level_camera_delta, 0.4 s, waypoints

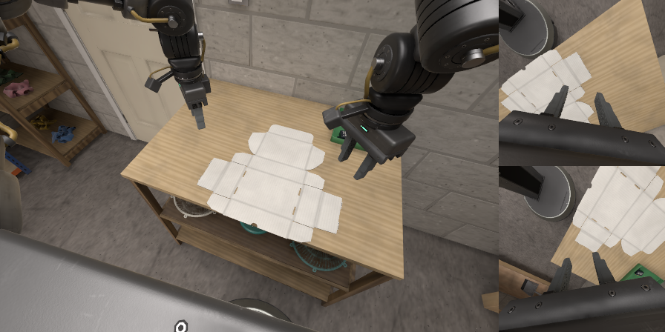R 208 358 280, 0 100 -1, -40 1 92, 40. L -142 410 485, 0 100 -1, -40 0 92, 50. Base. Head 15 52. Camera 662, 0 79 61, 100 0 0

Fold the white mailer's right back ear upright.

R527575558501593500460 L576554512501593500450 B500500500
